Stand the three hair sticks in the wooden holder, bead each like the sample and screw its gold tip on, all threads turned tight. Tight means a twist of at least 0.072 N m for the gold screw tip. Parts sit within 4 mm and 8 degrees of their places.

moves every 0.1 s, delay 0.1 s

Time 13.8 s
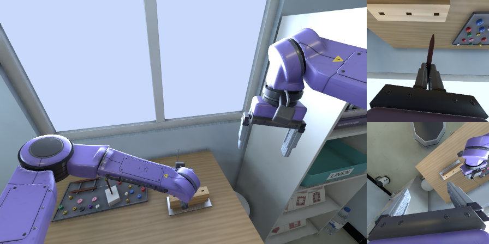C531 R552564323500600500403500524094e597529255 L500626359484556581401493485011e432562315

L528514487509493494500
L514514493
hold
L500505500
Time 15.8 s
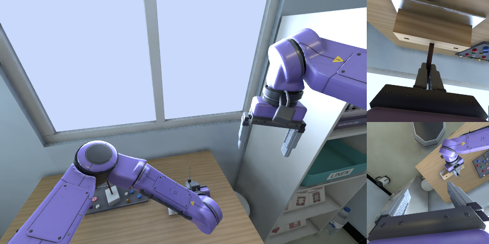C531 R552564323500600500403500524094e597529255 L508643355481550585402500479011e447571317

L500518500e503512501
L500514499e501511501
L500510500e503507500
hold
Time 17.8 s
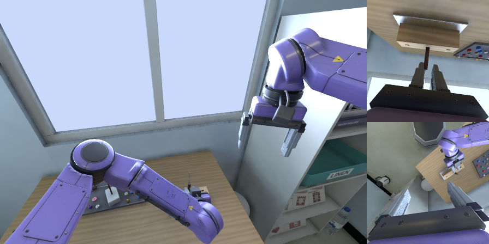C531 R552564323500600500403500524094e596529255 L505637348485558580401491488022e440567317

L449474520482514511500
L442480521483515511500
L437486521483515511500e422499470
L433490520483515511500e428506466
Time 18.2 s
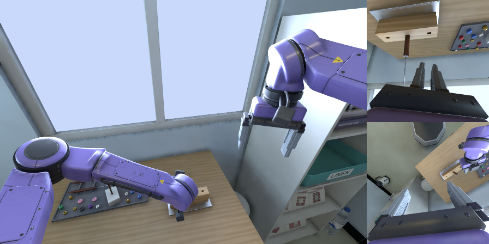C531 R552564323500600500403500524094e597529255 L489630355490571570402479507019e415564310

L430493520483514511500e434510463
L429495520483514511500e444512463
L429495520484514511500e453512464
L430496520484514511500e461511467
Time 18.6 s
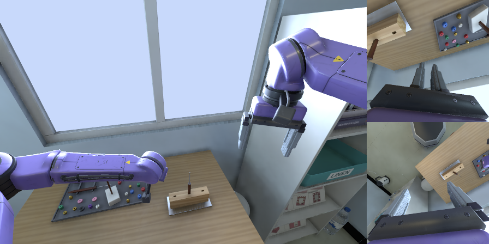C531 R552564323500600500403500524094e597529255 L467627361491582557408471526019e396567298

L429496519484514511500e470509471
L429496519484513511500e476508475
L428496519483513511500e482507480
L428495519483514511500e488505486
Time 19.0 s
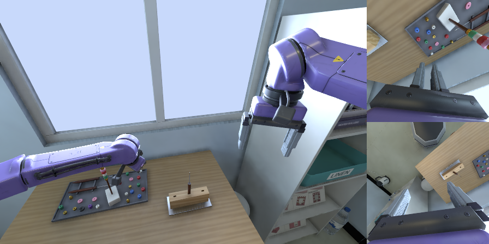C531 R552564323500600500403500524094e597529255 L444626367488589543417468545019e387569290

L428495519483514511500e493504492
L429495519484514510500
L428496519484514511500
L429496519484514511500
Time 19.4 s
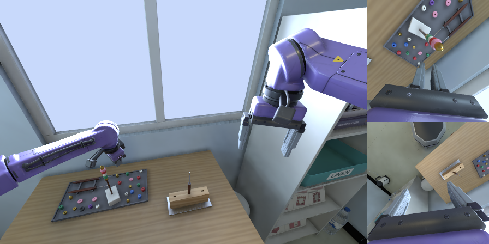C531 R552564323500600500403500524094e597529255 L422625373484594528428469562019e385571287

L431500518483514511500
L434505517483514511500
L439513515482515512500
L445520513482515512500e520505523
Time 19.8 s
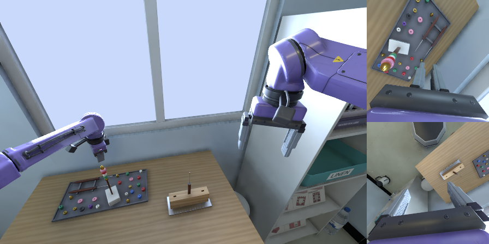C531 R552564323500600500403500524094e597529255 L398627379475596511445476580019e388570291

L452529511482515512500
L458537510483515512500
L466545508483515512500
L473552506483515512500
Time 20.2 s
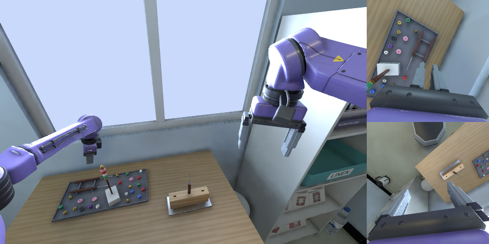C531 R552564323500600500403500524094e597529255 L386636382466594499459486590019e396573300

L480556503484514512500
L487556502486513511500
L493547500489510508500
L497535500493508506500
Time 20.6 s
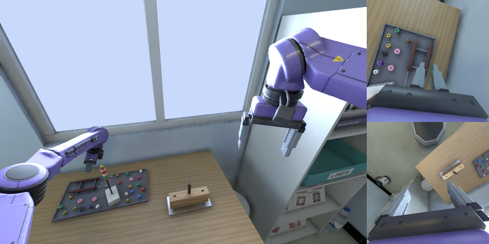C531 R552564323500600500403500524094e597529255 L380653383455588489473498596019e407581308

L500521500
L500510500
hold
hold
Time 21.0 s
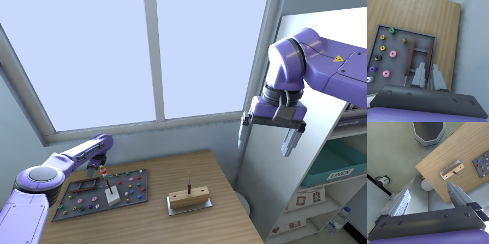C531 R552564323500600500403500524094e597529255 L380658383452587489477500597019e410584309

hold
L499506500499500500500
L498512500
L497519500
L496523500
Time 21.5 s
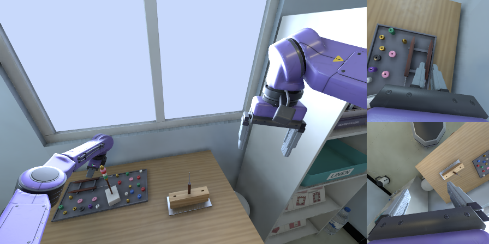C531 R552564323500600500403500524094e597529255 L380661383452587488476500597019e412587310

L497522500
L498517500
L500510500
L500505500
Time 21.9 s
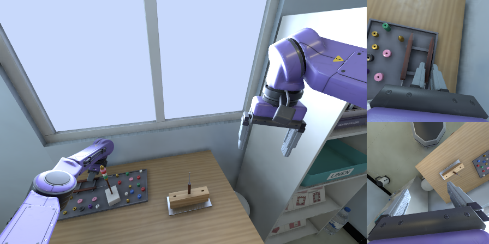C531 R552564323500600500403500524094e597529255 L379667383452587488476501597019e415591311

L501502500
hold
hold
L500500500500500500481
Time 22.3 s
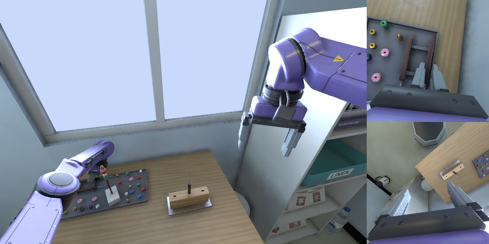C531 R552564323500600500403500524094e597529255 L379668383452587488477500597019e415592311

hold
hold
hold
L500496500
L500490500
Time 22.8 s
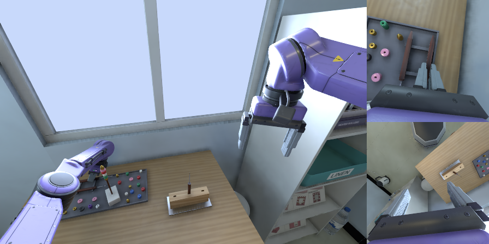C531 R552564323500600500403500524094e597529255 L379668383452587488477501597011e415592311

L498476501e487487496
L495460502
L489446504
L483435507
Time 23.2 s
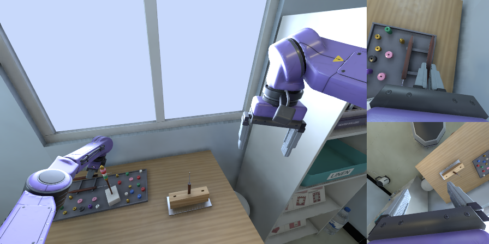C531 R552564323500600500403500524094e597529255 L378658384452587488477500597011e411586310

L482430509502498499500
L485428510506495497500
L494434508510492494500
L506446506514488491500
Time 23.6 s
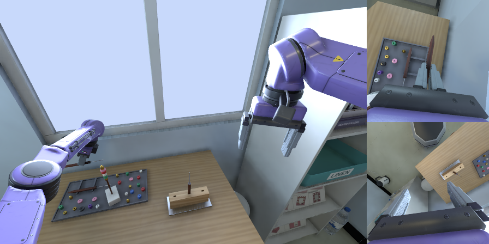C531 R552564323500600500403500524094e597529255 L373636387455589491473496596011e409577309

L519463503516486490500e473479482
L528480501517485489500
L535493499518485489500
L538502499518485488500
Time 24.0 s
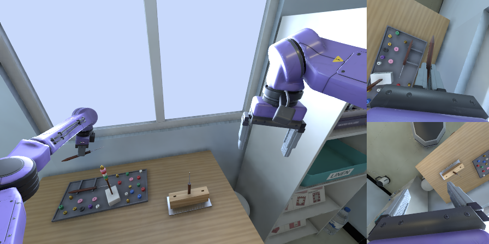C531 R552564323500600500403500524094e597529255 L380627387465594501457483589011e400571303

L541506497518485488500
L542509497518485487500
L542509497518485488500
L542510497519485487500
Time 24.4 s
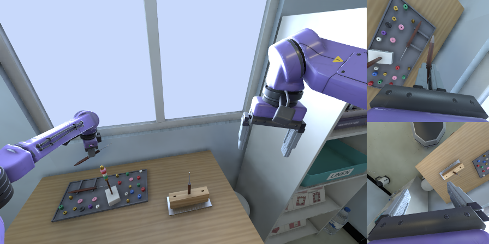C531 R552564323500600500403500524094e597529255 L393629387476596516441473576011e392571295

L542510497519485488500
L541509497519485488500
L542508497518485488500
L541508497518485488500
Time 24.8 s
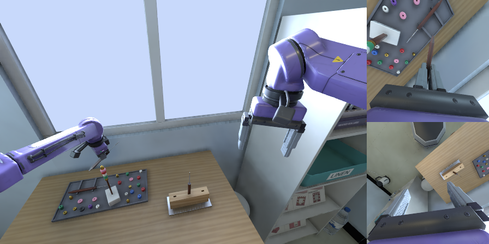C531 R552564323500600500403500524094e597529255 L406632386484593532426467558011e386572290

L542507496518485487500e490508488
L544506494518485487500e491509489
L548504491518485487500
L551503487518485488500
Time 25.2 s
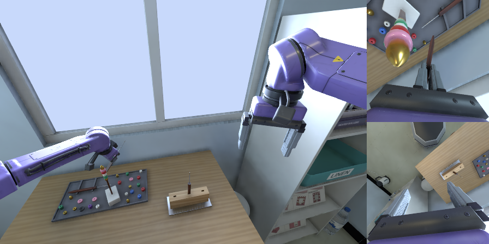C531 R552564323500600500403500524094e597529255 L419634384489587548413468538011e384574286

L556500484519485488500
L561498479519485488500
L565496475518485488500
L567493472517486489500e514498518
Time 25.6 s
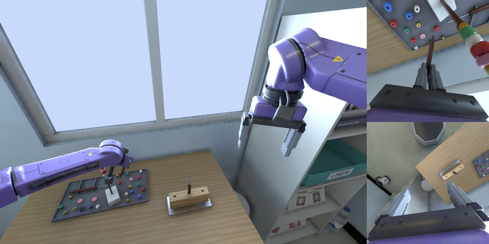C531 R552564323500600500403500524094e597529255 L438634379490577563405474517011e384575287

L568491469516486489500e519498524
L568490467515487490500
L568488466514488490500
L567488465514489491500
